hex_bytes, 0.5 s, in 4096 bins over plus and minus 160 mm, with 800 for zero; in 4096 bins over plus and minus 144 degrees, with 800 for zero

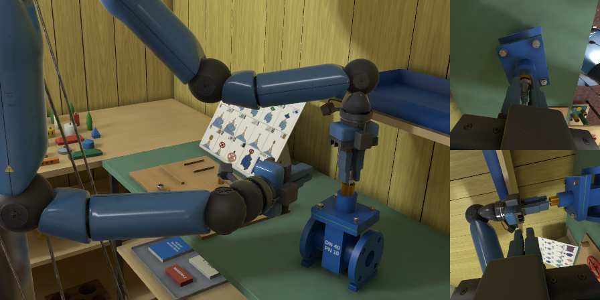R 161 406 920, 69 0 72, 0 100 0, 7. L 287 469 1053, 1 100 0, -93 0 -36, 18. Base. Camera 1497, 1 37 93, 100 -2 0

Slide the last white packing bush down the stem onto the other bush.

800800800800800800E8D7FD80384B800800800B0A800800800
